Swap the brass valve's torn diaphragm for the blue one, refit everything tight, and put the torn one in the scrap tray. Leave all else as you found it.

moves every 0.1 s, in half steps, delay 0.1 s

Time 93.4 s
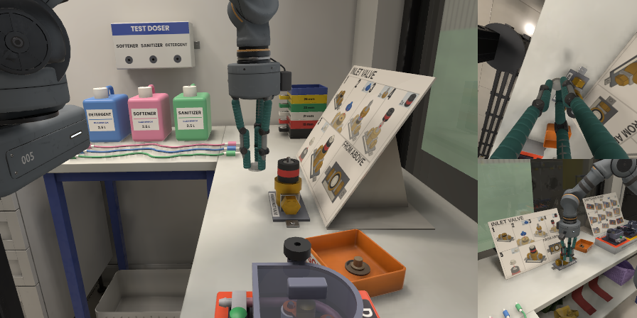C518 R508554411500600501535499594021e476443376

R559432469499512498500
R550470473499510498500
R540506479500508500500e524520492
R523530490
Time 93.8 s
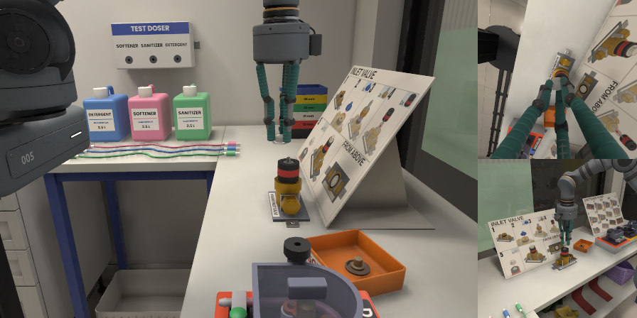C518 R521538405500600501544500590021e479440371

R508536497
R501522502499500498500
R500508500
hold
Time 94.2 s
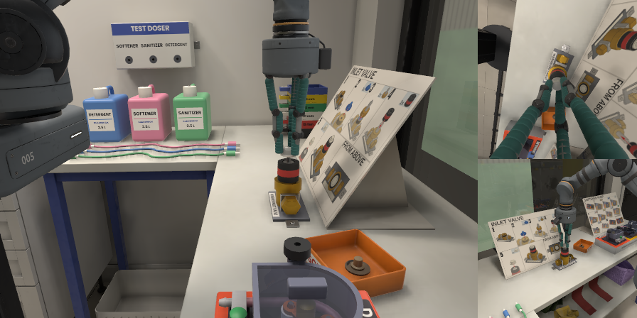C518 R524544404500600500546500589021e482444371

hold
R500502500
R498506501
R498512501
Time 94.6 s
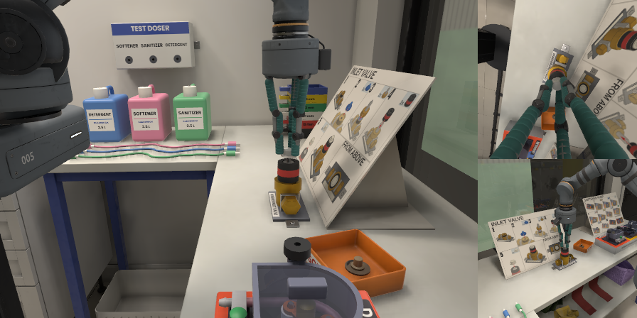C518 R524544404500600500546500589021e482444371

R500516500
R500512500
hold
hold
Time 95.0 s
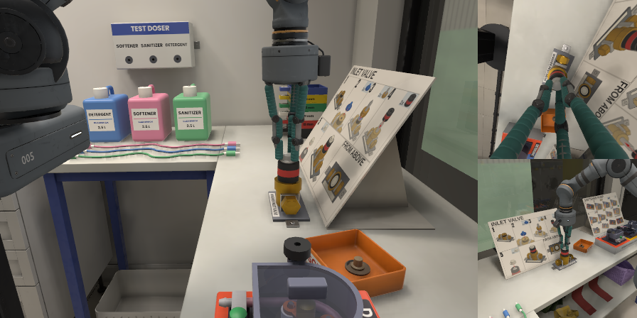C518 R524547404500600500546500589021e483445372

R500500500
R500502500
R500508500
R500514500
R500520500
